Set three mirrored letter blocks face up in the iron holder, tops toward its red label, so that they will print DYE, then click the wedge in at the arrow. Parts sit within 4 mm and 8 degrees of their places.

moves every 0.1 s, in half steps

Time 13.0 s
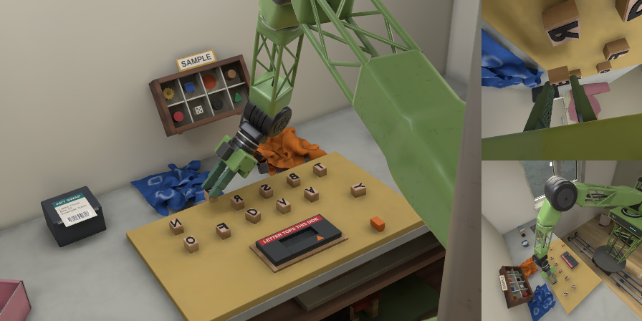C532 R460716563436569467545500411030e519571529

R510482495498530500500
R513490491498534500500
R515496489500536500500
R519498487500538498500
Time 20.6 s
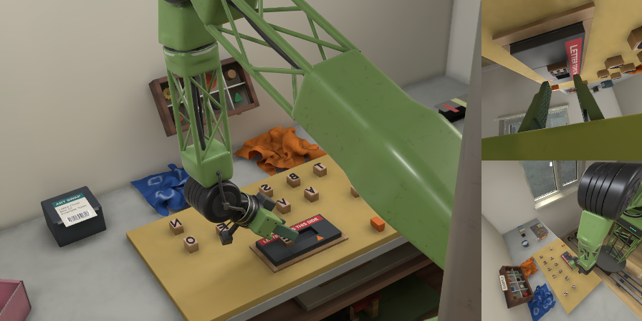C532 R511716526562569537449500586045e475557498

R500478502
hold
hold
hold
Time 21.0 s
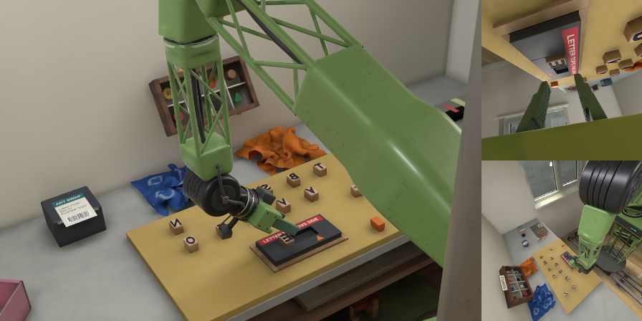C532 R511713526562569537449500586044e476554497

hold
B500498502
B502489509
B506475518
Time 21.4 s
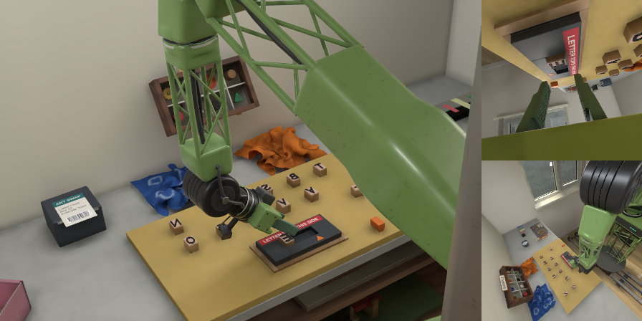C532 R510713526562569538448500585044e476554497

B508463527
B509453534
B509447538
B508444540
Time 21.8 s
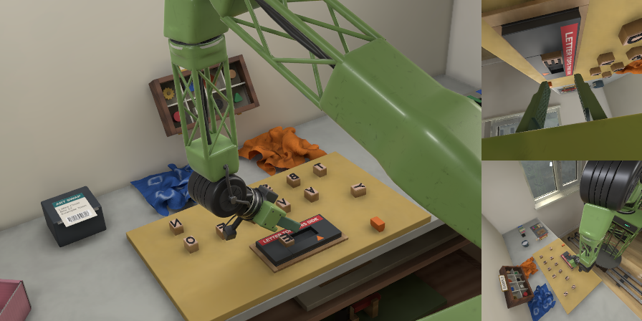C532 R511713529558569544440500580044e480554496

B506444540
B504448538
B503455533
B501465526
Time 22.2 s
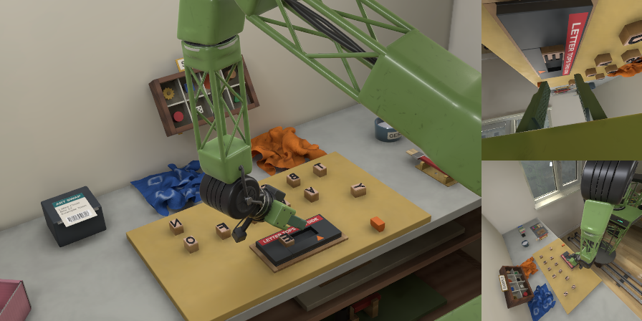C532 R514713530552569550431500572044e486554494

B499477517
B499490508
hold
hold
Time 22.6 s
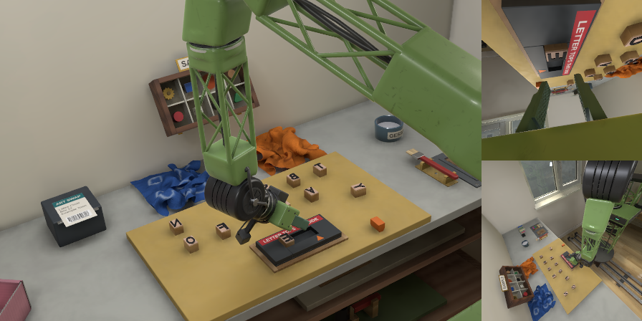C532 R515713530551569552429500570044e488554493

hold
hold
hold
R507502510500490500500
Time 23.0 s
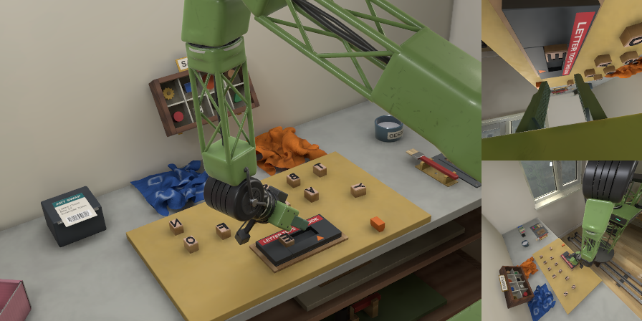C532 R514713530551569552429500570044e488554493

R516504521500478500500
R531502534500470500500
R539500543500466500500
R546500551498464500500
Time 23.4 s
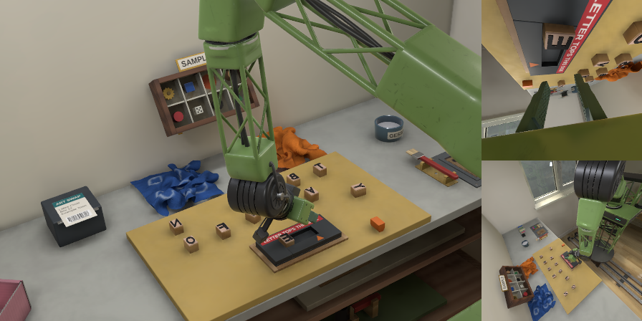C532 R520713537539569561416500554044e494554500

R548500554498464500500
R550500554500464502500
R550500554500464502500
R548500554500464500500
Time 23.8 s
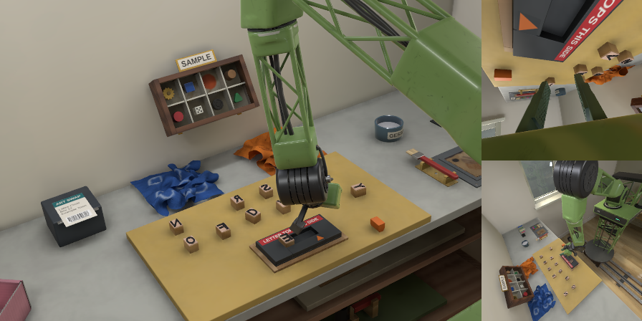C532 R531714549521570568404500529044e509554516

R548500552500464500500
R548500552500464500500
R550500554500464502500
R550500554500464502500
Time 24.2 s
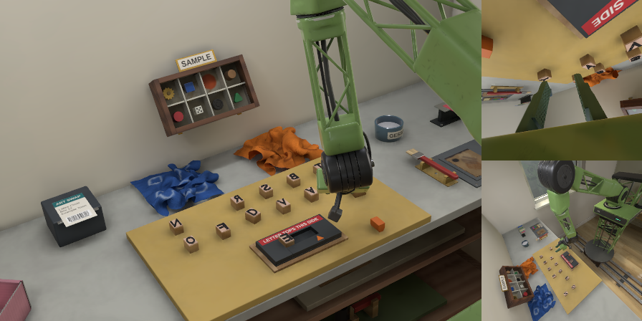C532 R541714559504570571400500505044e531555533

R550502552500464500500
R546506547500464500500
R539510541500464500500
R526520530500466500500
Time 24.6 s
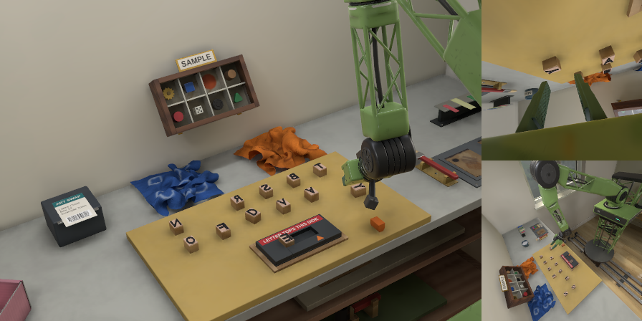C532 R552715571482570569403500475044e556557546

R515528519498472500500
R509522509498482500500
R504510504
hold
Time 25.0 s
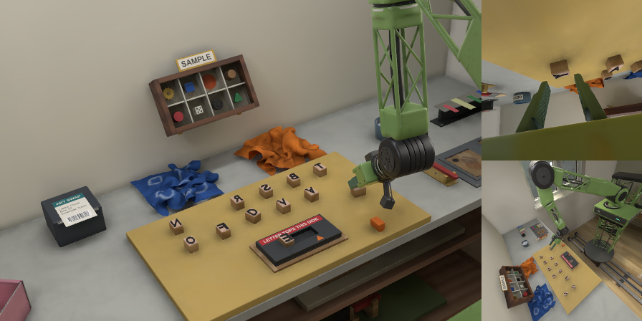C532 R555719574473571565408500461044e566560551

hold
hold
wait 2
R495510508
R491520515
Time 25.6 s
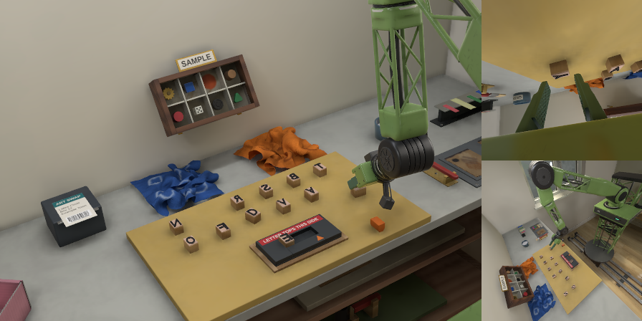C532 R554720574473571565408500461044e566561551

R493522515
R497516508
R498510504
R500508502
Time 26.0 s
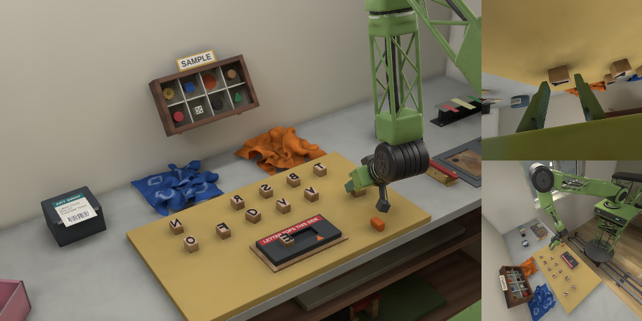C532 R553724577473571565408500461044e565565552

hold
R500500500
R500498500500498500483
R500500500
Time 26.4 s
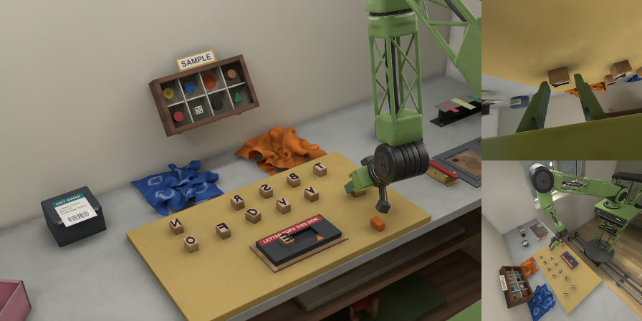C532 R553724577472571565408500461042e565565553

hold
hold
R500500500500500500494
hold
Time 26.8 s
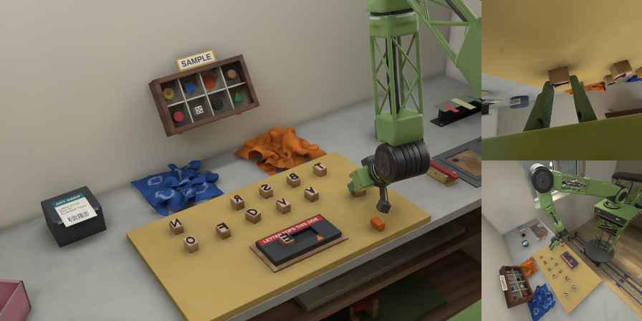C532 R553724577472571565408500461030e566565553

hold
hold
R500488500
R500476500
R500466500
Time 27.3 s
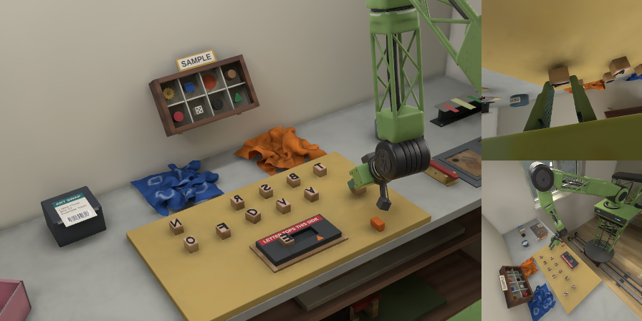C532 R553721577472571565408500461030e566562552

R498462498
R491464493500490500500
R485472485502478500500
R478484478502468500500
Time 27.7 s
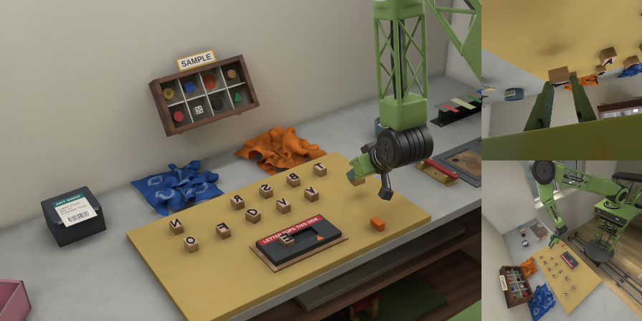C532 R551714575467570563411501454030e568555549

R467492468500462498500
R463496461500462498500
R461500457502462500500
R461500457502460500500
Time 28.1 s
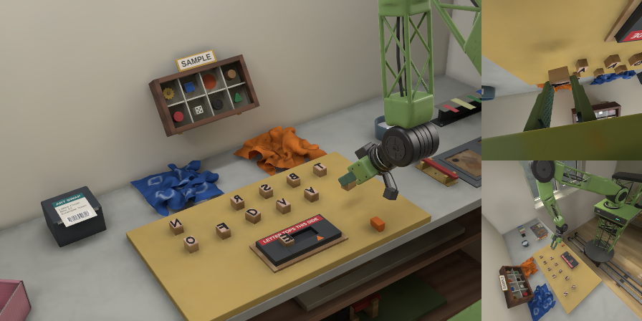C532 R544713567452570552428503430030e570554549

R461500457500460498500
R460500455500462498500
R460502455502462500500
R460502455502460500500
